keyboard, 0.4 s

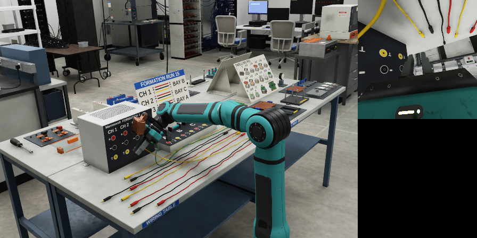R -219 687 1447, -65 67 -35, 48 1 -88, 20. Camera 795, -2 35 94, 100 5 0

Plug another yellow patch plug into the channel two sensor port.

> a11 f45 s14 q14
